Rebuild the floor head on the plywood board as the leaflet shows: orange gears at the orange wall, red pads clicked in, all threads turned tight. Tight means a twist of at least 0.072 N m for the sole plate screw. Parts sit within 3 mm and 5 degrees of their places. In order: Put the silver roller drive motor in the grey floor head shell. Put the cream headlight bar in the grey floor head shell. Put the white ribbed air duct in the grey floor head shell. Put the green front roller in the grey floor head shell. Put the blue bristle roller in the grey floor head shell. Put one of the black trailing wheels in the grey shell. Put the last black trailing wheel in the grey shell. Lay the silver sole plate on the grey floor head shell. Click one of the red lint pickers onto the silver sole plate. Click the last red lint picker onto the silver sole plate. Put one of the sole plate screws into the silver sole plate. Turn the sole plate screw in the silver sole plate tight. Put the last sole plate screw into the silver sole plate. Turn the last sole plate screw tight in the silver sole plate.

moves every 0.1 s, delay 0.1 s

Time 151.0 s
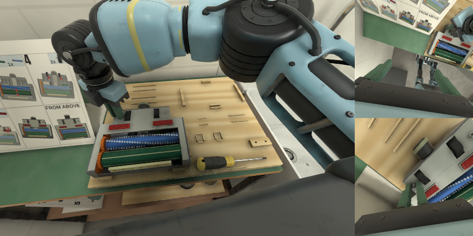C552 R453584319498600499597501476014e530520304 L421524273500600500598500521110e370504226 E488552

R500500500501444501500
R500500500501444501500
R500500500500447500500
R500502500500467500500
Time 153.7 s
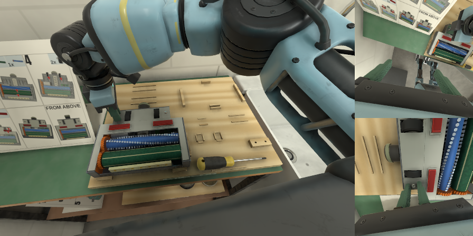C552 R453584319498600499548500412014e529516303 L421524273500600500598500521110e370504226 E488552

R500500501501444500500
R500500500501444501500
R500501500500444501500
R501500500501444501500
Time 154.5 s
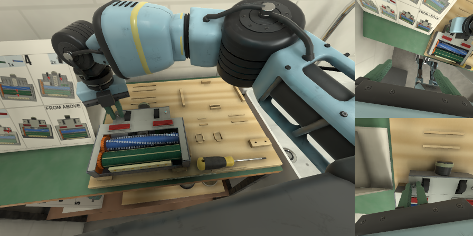C552 R453584319499600499583502556014e530523305 L421524273500600500598500521110e370504226 E488552

R500500500500492500486
R500500500500521499500
R500500500500544499500e499491497
R500500500500554499500
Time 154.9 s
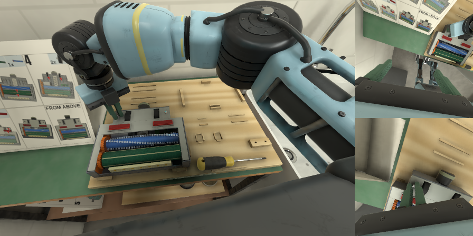C552 R453584319499600499585502553008e530522305 L421524273500600500598500521110e370504226 E488552

R500500500499556499500
R500500500499557499500
R500500500499557499500
R500500500499556499500
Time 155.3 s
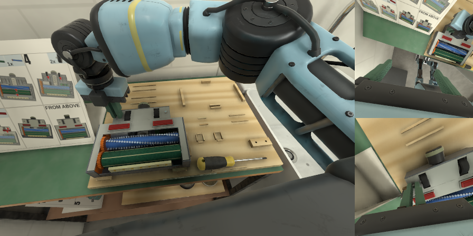C552 R453584319498600499596501473008e529518304 L421524273500600500598500521110e370504226 E488552

R500500500499555499500
R500500499499557499500
R499500499499553498500
R499500499499532499500
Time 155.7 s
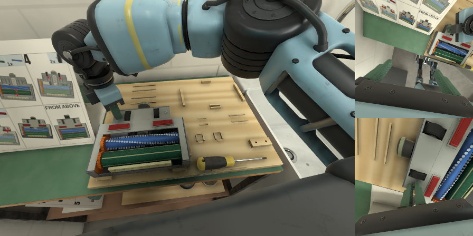C552 R453584319498600499545500411008e528515302 L421524273500600500598500521110e370504226 E488552

R500500499500508500510
R500500500500479500506
R500500500500456500500
R500500500500445501500
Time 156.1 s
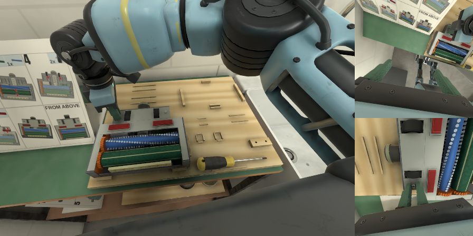C552 R453584319499600499548499412014e528517303 L421524273500600500598500521110e370504226 E488552

R500500501501444501500
R500500500501444501500
R500500500500443501500
R500500500500443501500e502503501
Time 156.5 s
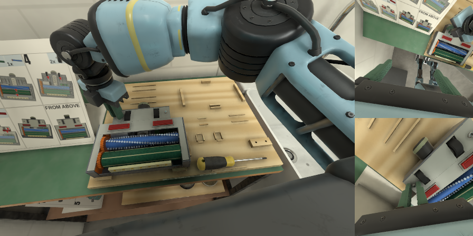C552 R453584318499600499597501476014e529520304 L421524273500600500598500521110e370504226 E488552

R500500500501444501500
R500500500501445501500
R500501500500448501500
R500500501500467501500
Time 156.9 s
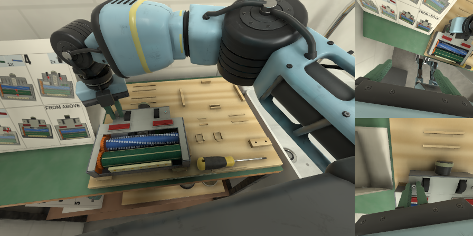C552 R453584319499600499583502555014e529522305 L421524273500600500598500521110e370504226 E488552

R500500500500491500486
R500500500500521500500
R500500500500544499500
R500500500500554499500
